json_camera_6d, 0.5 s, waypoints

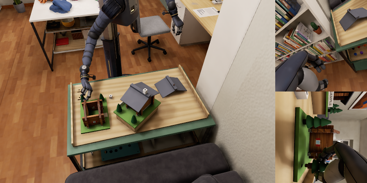R -384 52 1394, -41 91 -3, 75 32 -57, 21, tips 14 27 124, 23 62 125, 7 65 125, -10 43 56, -22 42 51. L 332 -511 1712, 1 67 74, -57 -61 55, 24, tips 15 -27 124, 24 -66 125, 6 -66 125, -10 -40 66, -21 -39 60. Base. Camera 1144, -1 -67 -74
{"right": {"position": [-0.384, 0.052, 1.394], "rotation": [0.516, 0.254, 0.818, 0.753, 0.321, -0.574], "gripper": 0.021, "thumb": [0.014, 0.027, 0.124], "index": [0.023, 0.062, 0.125], "middle": [0.007, 0.065, 0.125], "ring": [-0.010, 0.043, 0.056], "little": [-0.022, 0.042, 0.051]}, "left": {"position": [0.332, -0.511, 1.712], "rotation": [-0.823, 0.424, -0.379, -0.569, -0.607, 0.555], "gripper": 0.024, "thumb": [0.015, -0.027, 0.124], "index": [0.024, -0.066, 0.125], "middle": [0.006, -0.066, 0.125], "ring": [-0.010, -0.040, 0.066], "little": [-0.021, -0.039, 0.060]}, "base": [0.000, 0.000, 0.000]}

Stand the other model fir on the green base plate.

{"right": {"position": [-0.386, 0.064, 1.398], "rotation": [0.549, 0.141, 0.824, 0.745, 0.364, -0.559], "gripper": 0.006, "thumb": [0.016, 0.044, 0.119], "index": [0.022, 0.053, 0.122], "middle": [0.006, 0.057, 0.122], "ring": [-0.010, 0.043, 0.056], "little": [-0.022, 0.042, 0.051]}, "left": {"position": [0.332, -0.511, 1.712], "rotation": [-0.824, 0.424, -0.376, -0.567, -0.608, 0.555], "gripper": 0.024, "thumb": [0.015, -0.027, 0.124], "index": [0.024, -0.066, 0.125], "middle": [0.006, -0.066, 0.125], "ring": [-0.010, -0.040, 0.066], "little": [-0.021, -0.039, 0.059]}, "base": [0.000, 0.000, 0.000]}
